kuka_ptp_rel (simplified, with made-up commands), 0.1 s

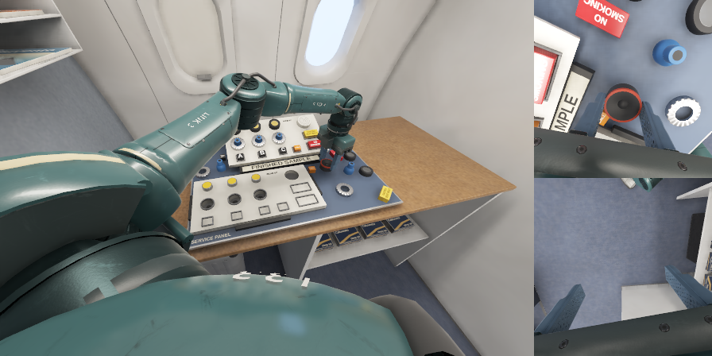R joints 101 108 -78 129 -79 109 -125, 243 -440 201, 1 0 -100, 54 84 0, 110. L joints 94 16 -109 49 -75 79 5, 615 155 69, 0 0 -100, -44 -90 0, 46. Torso joints 363. Base. Head 36 45. Camera 96 47 473, 58 41 -71, 58 -81 0

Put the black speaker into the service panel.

R: PTP_REL {A1 0.01, A2 -0.01, A3 0.03, A4 -0.06, A5 0.02, A6 0.04, A7 -0.04}
L: PTP_REL {A1 2.55, A2 4.21, A3 -1.79, A4 7.16, A5 0.60, A6 -0.94, A7 2.28}
L: GRIP(36.5)
